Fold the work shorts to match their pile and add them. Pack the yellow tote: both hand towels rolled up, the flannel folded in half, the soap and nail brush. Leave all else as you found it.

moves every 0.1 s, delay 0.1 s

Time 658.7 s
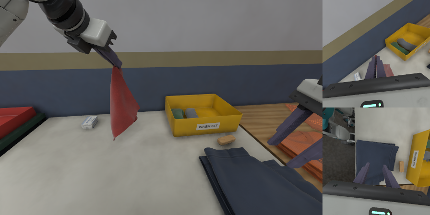C528 R577563302490598514497485599050e631538250 L463518364517561577591520464005e400527288 E500529

R501500500 L525499505501505500500e512494505 B500500523
R501500499 L525499504501505500500e512495505 B500500522
L526499504500505499500 B500500521
R501500499500501500500 L525500504500505499500 B500500521
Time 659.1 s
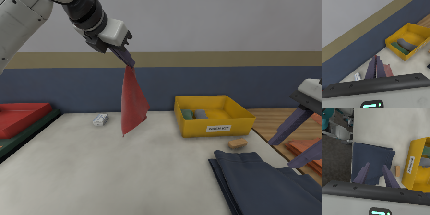C528 R577563302490598514497485599050e632538250 L475518366523561576588520457005e407525291 E500529

L524501503500505500500 B500500521
R501500499 L523500503500504500500 B500500520
R501500499 L523499502500504500500 B500500519
R501500499 L522500502501504500500 B500500518
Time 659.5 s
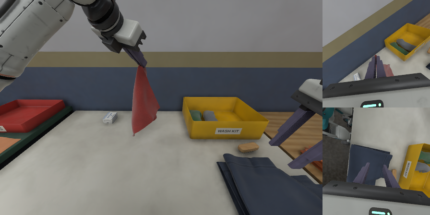C528 R577563302490598514498485599050e632538250 L485518368528561574585519451005e413525294 E500529

R501500499 L521500501501504500500 B500500517
R501500499 L520500501500504500500 B500500516
R502500499500501500500 L519499501500504500500 B500500515
R502500499 L519500501500504500500 B500500515
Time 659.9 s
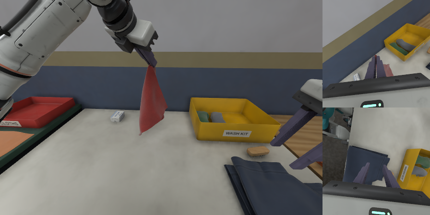C528 R578563301490598514498485599050e632538249 L494518368533561572582520446005e419524295 E500529

R501500499 L517500500500503500500 B500500514
R501500499 L516500500500503500500 B500500512
R502500498 L516500500500503500500 B500500511
R502500498500501500500 L514500500500503500500 B500500510
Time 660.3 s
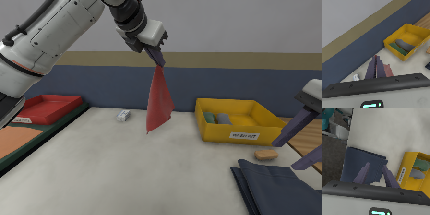C528 R578563301490598514499485599050e632538249 L502518369536561571579520442005e424523296 E500529

R501500499 L513499499 B500500510
R501500499 L511499499501502500500 B500500508
R502500499 L510500500500502500500 B500500507
R502500498 L509501500500502500500 B500500506
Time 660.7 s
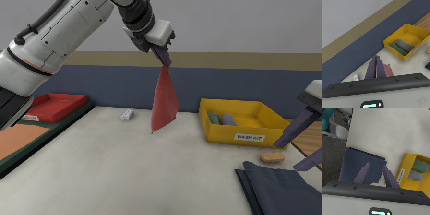C528 R579563300490598515500485599050e632538248 L507518368538561570577520440005e427523297 E500529

R502500498500501500500 L508500499 B500500505
L506500499500501500500 B500500503
R502500499 L506500500500501500500 B500500502
R502500498 L505500500500501500500
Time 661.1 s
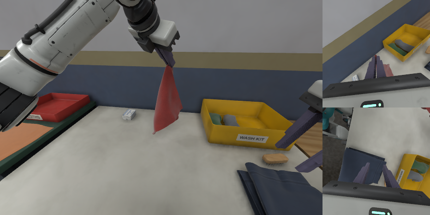C528 R580563300491598515501485599050e633538247 L510518368539561569576520439005e429523297 E500529

R502500498500501500500 L503500499500501500500
L502499499
R501500499 L502499500
hold
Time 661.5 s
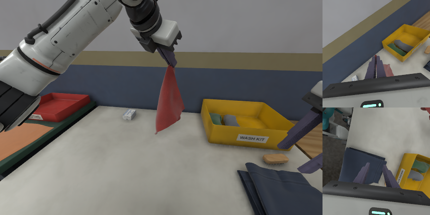C528 R580563299491598515502485599050e633538246 L512518368540561568576520438005e430523297 E500529

R500500500
hold
hold
hold
hold
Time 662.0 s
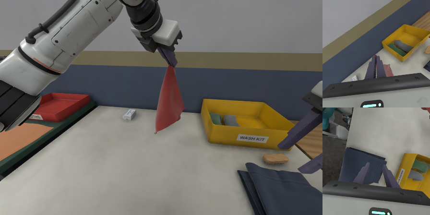C528 R581563299491598515502485599050e633538246 L512518368540561568576520438005e431523297 E500529

hold
hold
R489500505500499505503 L491500493501503501500
R477500511499498509497 L483500487502507503500
R472500513499497511500 L479500484502508503500
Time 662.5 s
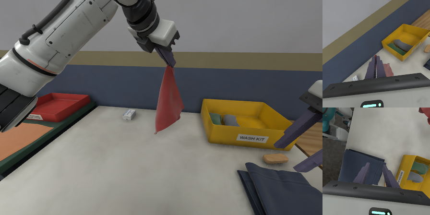C528 R577563301486598514501486599050e633538247 L509518366541561568574522436005e428523297 E500529

R473499513499497511495 L479501484502508503500
R474499512499497512500 L480500484502508503500
R473499512499497512500 L480500484501508503500
R474499513499498511500 L480500484501508503500
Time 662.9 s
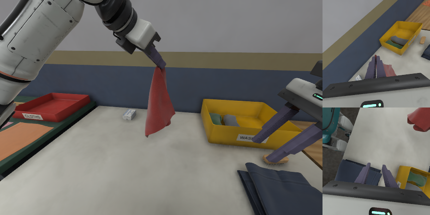C528 R565563306469594511499488599045e631539252 L500518359547560565564527428005e417527295 E500529

R474499513499497511500 L480500484502509503500
R474499513499497511500 L479500485502509503500
R473499512500498512496 L479500485501508503500
R473499512500498512500 L480500484501508503500
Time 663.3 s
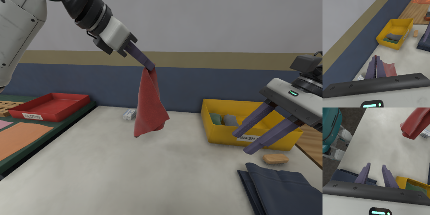C528 R554563312453588508497489599045e628542257 L491518352552560560554532422005e408530292 E500529

R474499512499497511495e495505510 L480500484502508503500
R475499513499497511505e494504510 L479501484502508503500
R474498513499497511500 L479500484502508503500
R474498512499498512500 L480500484502508503500
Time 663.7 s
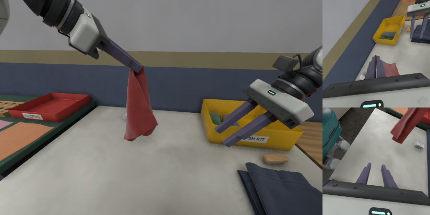C528 R543562317439579505494490599040e626544262 L482518345556561556543537417005e399533288 E500529

R475498512499498512496 L480500484501508503500
R475498512499497511500 L479500484501508503500
R474498512500497511495 L479500484502508503500
R474498513500498511505 L479501484502508503500e484502487
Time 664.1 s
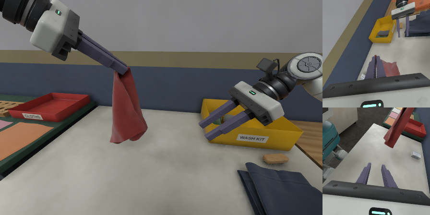C528 R531561323426567500492490599040e622548268 L473518338560562551531541414005e392536284 E500529

R477498512499498511500 L481500485502507503500
R486499507 L488500491501505502500
R495500502500500502500
hold
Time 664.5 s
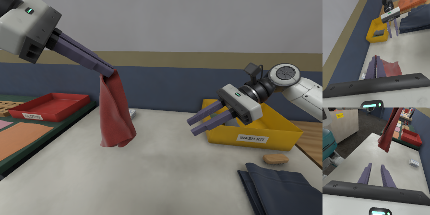C528 R524561327419558498490490599035e618552272 L466518333563562547522544413005e386537279 E500529

hold
L500500500
hold
hold
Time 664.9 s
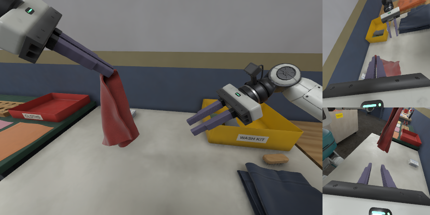C528 R523561327419558498490490599035e618552272 L466518333562563547522543413005e387537279 E500529

hold
hold
hold
hold
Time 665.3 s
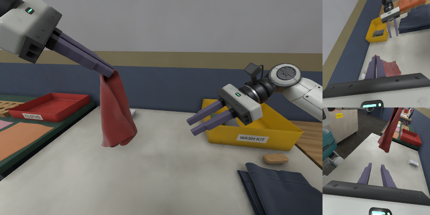C528 R524561327419558498491490599035e618552272 L466518333562563547522543413005e386537279 E500529

hold
hold
hold
hold
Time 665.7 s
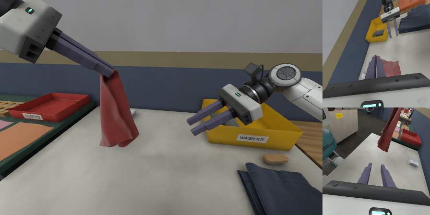C528 R524561327419558498491490599035e618552272 L466518333562563547522543413005e387537279 E500529

hold
hold
hold
hold
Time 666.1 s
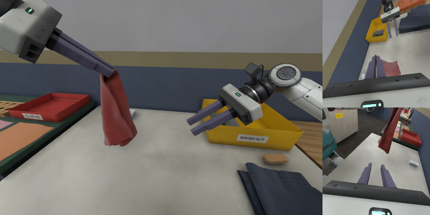C528 R524561327419558498491490599035e618552272 L466518333562563547522543413005e387537279 E500529

hold
hold
hold
hold
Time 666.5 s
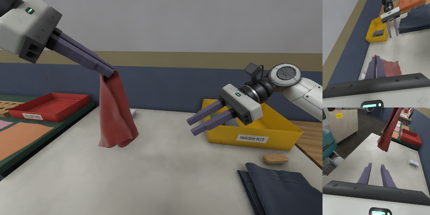C528 R524561327419558498491490599035e618552272 L466518333562563547522543413005e387537279 E500529

hold
hold
hold
hold
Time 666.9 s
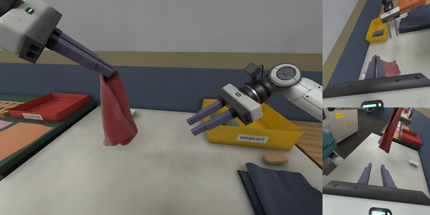C528 R524561327419558498491490599035e618552272 L466518333562563547522543413005e387537279 E500529

hold
hold
hold
hold
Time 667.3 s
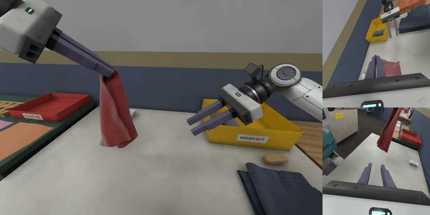C528 R524561327419558498491490599035e618552272 L466518333562563547522543413005e387537279 E500529

hold
hold
hold
hold
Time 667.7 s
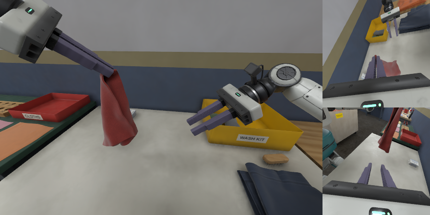C528 R524561327419558498491490599035e618552272 L466518333562563547522543413005e387537279 E500529

hold
hold
hold
hold
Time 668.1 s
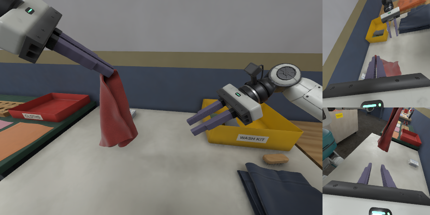C528 R524561327419558498491490599035e618552272 L466518333562563547522543413005e387537279 E500529

hold
hold
hold
hold
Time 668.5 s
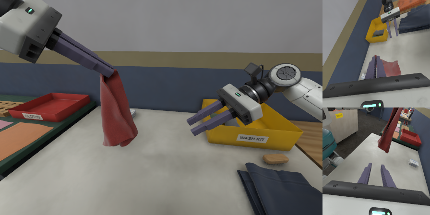C528 R524561327419558498491490599035e618552272 L466518333562563547522543413005e387537279 E500529

hold
hold
hold
hold
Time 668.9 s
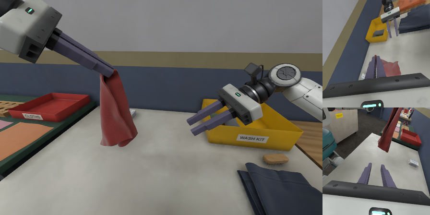C528 R524561327419558498491490599035e618552272 L466518333562563547522543413005e387537279 E500529

hold
hold
hold
hold
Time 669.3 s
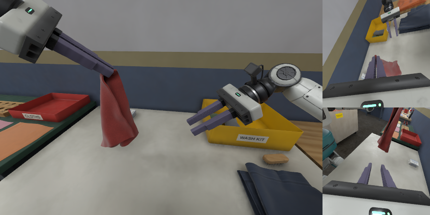C528 R524561327419558498491490599035e618552272 L466518333562563547522543413005e387537279 E500529

hold
hold
hold
hold
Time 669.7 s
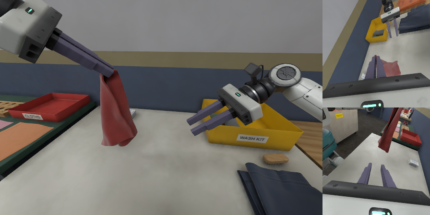C528 R524561327419558498491490599035e618552272 L466518333562563547522543413005e387537279 E500529

hold
hold
hold
hold
